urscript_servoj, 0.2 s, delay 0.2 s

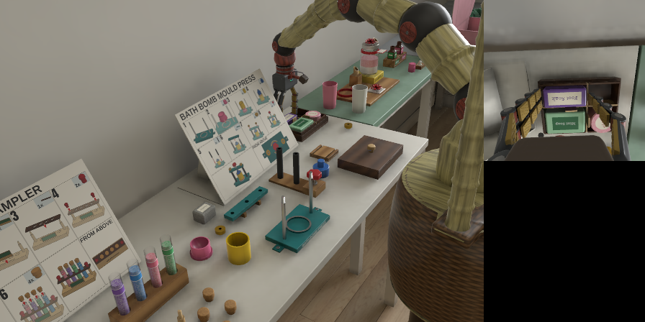R joints 13 56 17 52 0 56 -23, 795 -174 52, 0 0 -100, 17 -99 0, 100. Torso joints 244. Base. Camera -325 990 820, 66 -55 -51, -67 -74 -8
servoj([0.2270, 0.9711, 0.2894, 0.9008, 0.0074, 0.9703, -0.3996])
rq_move(63)
set_torso([0.244])
set_base([0.000, 0.000, 0.0000])

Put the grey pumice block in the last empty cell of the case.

servoj([0.2321, 0.9019, 0.3009, 0.9518, 0.0079, 0.9780, -0.3876])
